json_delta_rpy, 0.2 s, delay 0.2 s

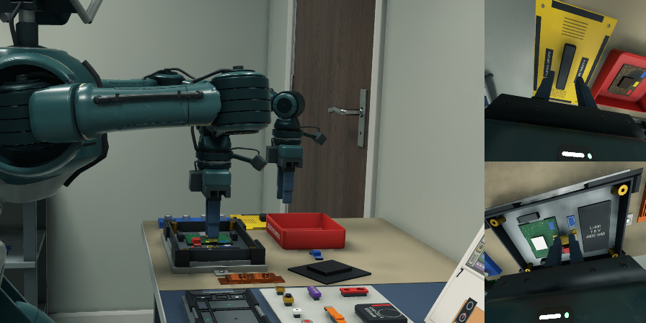R 362 1 47, 0 0 -100, 1 -100 0, 15. L 566 260 62, -1 0 -100, 1 -100 0, 41. Base. Camera 160 -1318 371, 19 97 -14, 98 -19 3

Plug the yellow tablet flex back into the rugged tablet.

{"right": {"position": {"x": -0.1, "y": -0.2, "z": -4.8}, "grip": 0.06}}
